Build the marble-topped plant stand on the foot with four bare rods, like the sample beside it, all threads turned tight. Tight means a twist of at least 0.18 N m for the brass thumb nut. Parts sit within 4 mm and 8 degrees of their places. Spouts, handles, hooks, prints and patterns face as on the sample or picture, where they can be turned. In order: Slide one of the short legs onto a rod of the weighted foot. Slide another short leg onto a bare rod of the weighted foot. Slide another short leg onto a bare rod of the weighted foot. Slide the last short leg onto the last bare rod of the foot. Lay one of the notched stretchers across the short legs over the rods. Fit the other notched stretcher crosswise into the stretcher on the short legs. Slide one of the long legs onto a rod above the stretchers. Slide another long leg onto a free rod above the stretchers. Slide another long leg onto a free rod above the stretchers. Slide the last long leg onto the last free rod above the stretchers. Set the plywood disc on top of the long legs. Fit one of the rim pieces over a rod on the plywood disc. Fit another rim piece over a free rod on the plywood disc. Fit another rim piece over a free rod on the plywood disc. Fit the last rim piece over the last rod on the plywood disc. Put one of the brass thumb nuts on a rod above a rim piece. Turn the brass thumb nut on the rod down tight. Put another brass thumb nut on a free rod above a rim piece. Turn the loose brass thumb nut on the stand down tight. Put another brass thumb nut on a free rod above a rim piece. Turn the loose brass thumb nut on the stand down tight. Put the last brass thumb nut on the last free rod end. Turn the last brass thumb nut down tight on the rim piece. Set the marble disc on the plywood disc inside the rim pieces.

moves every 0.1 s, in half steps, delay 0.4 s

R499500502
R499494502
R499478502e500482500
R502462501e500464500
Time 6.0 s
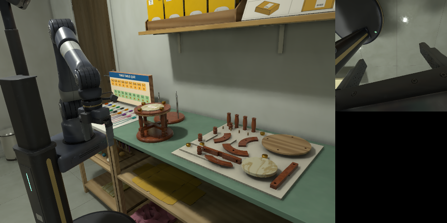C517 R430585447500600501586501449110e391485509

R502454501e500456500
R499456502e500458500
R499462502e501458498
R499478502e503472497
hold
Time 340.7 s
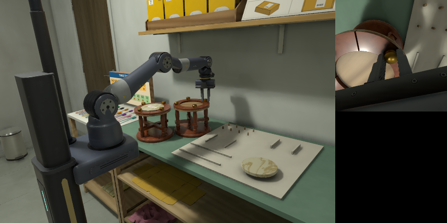C517 R550597600500600500583500444024e488527543

R499498497500620500500
R500498496500620500500
R500498496500620500500
R500498496500622500500
R500498496500622500500
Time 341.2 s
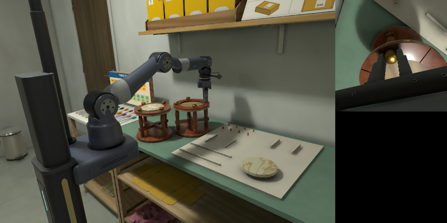C517 R550597600500600499485499401024e488527543

R500498496500622500500
R500498496500620500500
R500498496500620500500
R500498496500614500500
R500498496500578500500
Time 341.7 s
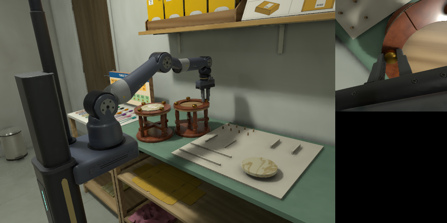C517 R550597600500600499405499470024e488527543

R499498497500540500511
hold
hold
R499498497500500500500
hold
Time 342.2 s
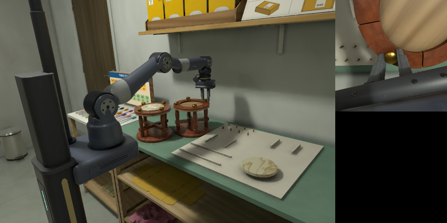C517 R550597600500600499418500557024e488527544

hold
R498498499500452500500
R498498499500404500500
R499498497500386500500
R499498497500386500500
R499498497500384500500
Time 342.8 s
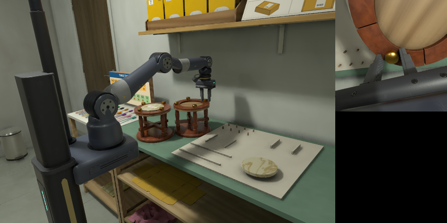C517 R550597600500600499417500556035e488528544

R498498499500382500500
R499498497500384500500
R499500497500384500500
R499500497500386500500
R498498499499384502500
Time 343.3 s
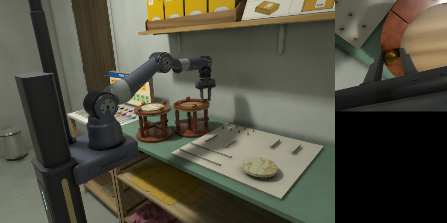C517 R550597600500600499416500446035e488527544

R498496499499384502500
R499498497500384500500
R499498497500384500500
R499498497500384500500
R498500499500384500500
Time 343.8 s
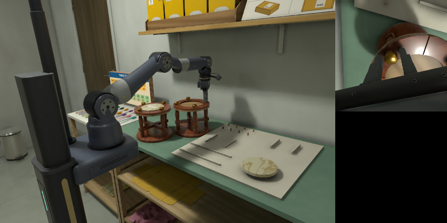C517 R550597600500600499508499400035e488528544

R499498497500384500500
R499498497500384500500
R499498497500384500500
R497498498500386500500
R498498499498390499465
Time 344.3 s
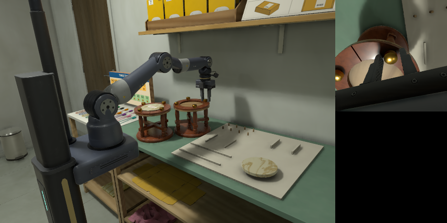C517 R550597600500600499587500450035e488527543

R498498499498424499500
R499500497500462500500
R499498497500486500500
hold
hold
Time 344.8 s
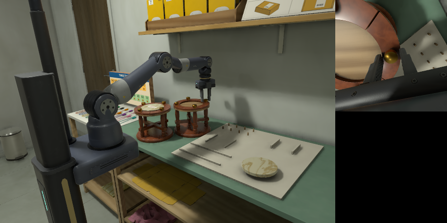C517 R550597600500600499588500548031e488527544

hold
hold
R499498497500542500500
R499498497500582500500
R499498497500598500500
R499498497501600498500
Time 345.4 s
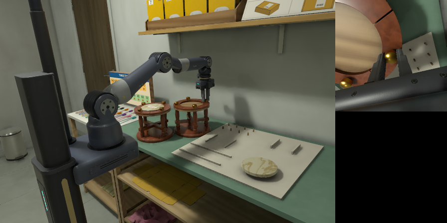C517 R550597600500600499584501554024e488527544

R499498497501602498500
R499498497501600498500
R499498497501600498500
R499498497501600498500
R499498497501602498500
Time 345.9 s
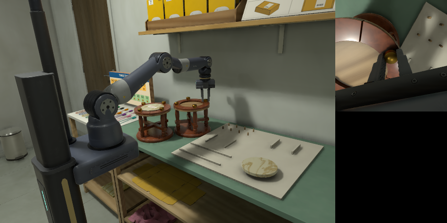C517 R550597600500600499597500475024e488527544

R499498497501600498500
R499498497501598498500
R499498497500600500500
R499498497500600500500
R499498497500602500500
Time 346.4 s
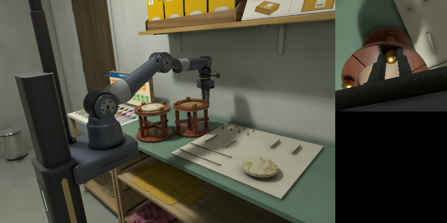C517 R550597600500600499537499407024e488527543

R499498497500602500500
R500498496501596498500
R500498496501576498500
R500498496500560500500
R499498497500550500500
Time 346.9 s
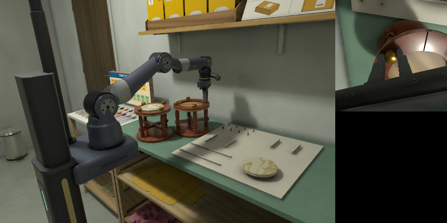C517 R550597600499600499447499415024e488527544

R499498497501548498500
R499498497501546498500
R499498497500544500500
R499498497500536500500
R499498497500488500500
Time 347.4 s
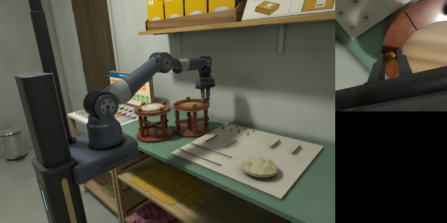C517 R550597600500600499410499457024e488527543

hold
hold
hold
hold
R498498499500498500515
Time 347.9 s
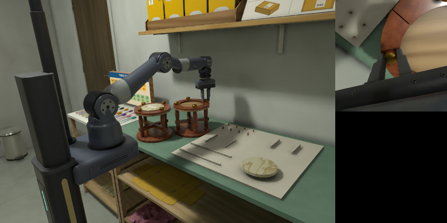C517 R550597600500600499405499468024e488527543

hold
hold
hold
hold
hold
R499484497501500498500
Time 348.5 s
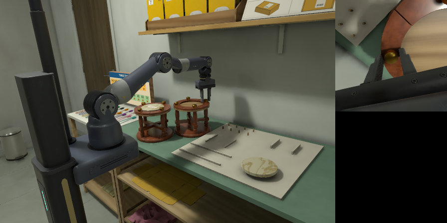C517 R550597600500600499406499467039e488527544

R501468494503500495500
R501462475504498493500
R503466451503498488538
R507478428502498480500
R506492409504498477500
R508504389504496472500
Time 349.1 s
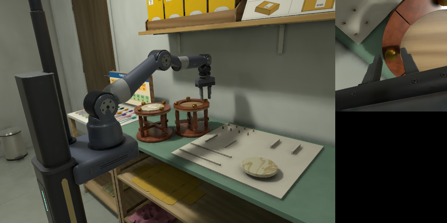C517 R550592598503600501406503466039e486521541

R508510382505494471500
R508518378506492469500
R508524373507490467500
R509528372508490466500
R508528373510494467500
